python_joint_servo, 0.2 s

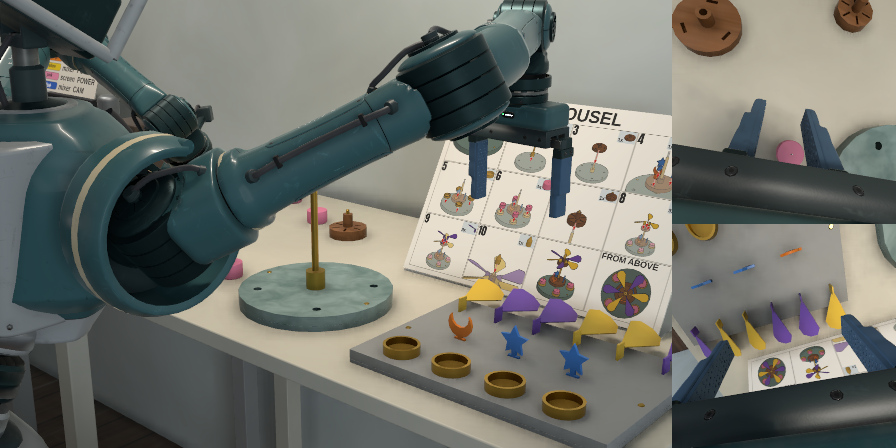R joints 130 45 -122 81 -63 93 -151, 505 -308 178, 0 0 -100, 0 100 0, 110. L joints 128 40 -124 136 -113 79 -63, 421 191 79, 59 22 -78, 35 -94 0, 37. Torso joints 263. Base. Camera -432 -1010 496, 64 71 -29, 74 -67 -1
right.servo_j([2.269, 0.784, -2.128, 1.406, -1.100, 1.625, -2.644])
right.gripper.move(0.110)
left.servo_j([2.233, 0.697, -2.172, 2.379, -1.967, 1.383, -1.096])
left.gripper.move(0.037)
torso.move(0.263)
base.move(0.000, 0.000, 0.000)

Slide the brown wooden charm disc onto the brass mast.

right.servo_j([2.268, 0.785, -2.129, 1.408, -1.101, 1.623, -2.642])
left.servo_j([2.166, 0.943, -2.189, 2.355, -2.092, 1.390, -1.300])
torso.move(0.264)
